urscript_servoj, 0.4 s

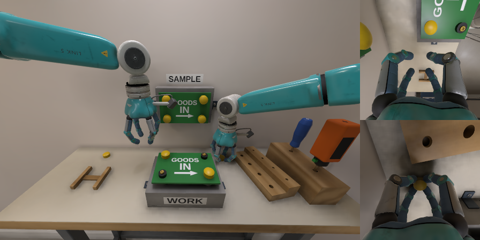R joints 68 25 -84 54 -97 67 89, 541 -166 12, 0 0 -100, -70 72 0, 22, tips 0 -18 122, 18 0 122, 0 18 122, -18 0 122. L joints 76 34 -78 85 -97 81 -69, 482 107 145, 0 0 -100, -71 -70 0, 40, tips 0 27 123, 26 0 123, 0 -27 123, -26 0 123. Torso joints 571. Base. Head 0 25. Camera 168 0 348, 91 0 -42, 0 -100 0
servoj([1.1803, 0.4311, -1.4708, 0.9377, -1.6950, 1.1696, 1.5561]) # right
rq_move(211) # right
set_thumb([0.000, -0.018, 0.122]) # right
set_index([0.018, 0.000, 0.122]) # right
set_middle([0.000, 0.018, 0.122]) # right
set_ring([-0.018, 0.000, 0.122]) # right
servoj([1.3312, 0.5876, -1.3564, 1.4879, -1.7001, 1.4124, -1.2009]) # left
rq_move(174) # left
set_thumb([0.000, 0.027, 0.123]) # left
set_index([0.026, 0.000, 0.123]) # left
set_middle([0.000, -0.027, 0.123]) # left
set_ring([-0.026, 0.000, 0.123]) # left
set_torso([0.571])
set_base([0.000, 0.000, 0.0000])
set_head([0.0000, 0.4360])

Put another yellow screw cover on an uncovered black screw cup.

servoj([1.2488, 0.5466, -1.4601, 1.1925, -1.6911, 1.2479, 1.7059]) # right
rq_move(241) # right
set_thumb([0.000, -0.010, 0.119]) # right
set_index([0.007, 0.000, 0.117]) # right
set_middle([0.000, 0.005, 0.117]) # right
set_ring([-0.008, 0.000, 0.118]) # right
servoj([1.2525, 0.7202, -1.3632, 1.4035, -1.6976, 1.3452, -1.4273]) # left
set_index([0.027, 0.000, 0.123]) # left
set_base([0.000, 0.000, 0.0003])
set_head([-0.0013, 0.4358])
